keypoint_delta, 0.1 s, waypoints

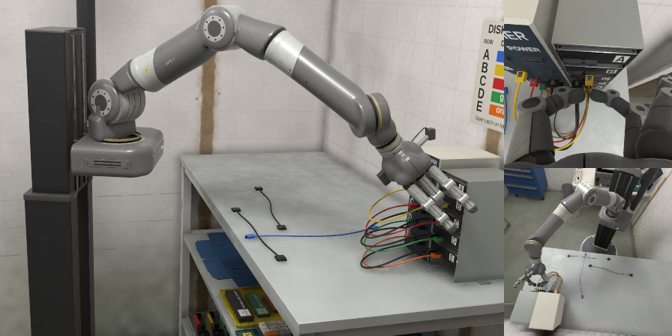R 438 434 1390, 64 74 18, 28 0 -96, 6, tips 0 -16 157, 30 119 162, 0 13 160, -30 116 164. Base. Camera 613, 1 26 97, 100 -5 0

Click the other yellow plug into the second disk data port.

R498494498496501509501500489t500495501i500506495m500505500r500508494 B500500500
